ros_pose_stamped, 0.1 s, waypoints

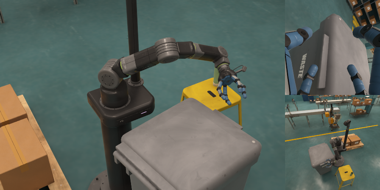R 409 466 939, 89 -26 -37, -19 -96 20, 97, tips 0 -57 147, 57 0 147, 0 57 147, -57 0 147. Camera 1562 -626 2183, -70 36 -62, 48 88 -4
pose: {position: {x: 0.4086, y: 0.4656, z: 0.9387}, orientation: {x: 0.828, y: -0.026, z: 0.543, w: 0.137}}
gripper: {position: 0.0975}
thumb: {thumb_x: 0.0000, thumb_y: -0.0566, thumb_z: 0.1468}
index: {index_x: 0.0569, index_y: 0.0000, index_z: 0.1468}
middle: {middle_x: 0.0000, middle_y: 0.0569, middle_z: 0.1468}
ring: {ring_x: -0.0569, ring_y: 0.0000, ring_z: 0.1469}

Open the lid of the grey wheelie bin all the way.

pose: {position: {x: 0.4071, y: 0.4667, z: 0.9276}, orientation: {x: 0.824, y: -0.024, z: 0.550, w: 0.134}}
thumb: {thumb_x: 0.0000, thumb_y: -0.0567, thumb_z: 0.1472}
index: {index_x: 0.0573, index_y: 0.0000, index_z: 0.1468}
middle: {middle_x: 0.0000, middle_y: 0.0573, middle_z: 0.1468}
ring: {ring_x: -0.0572, ring_y: 0.0000, ring_z: 0.1469}
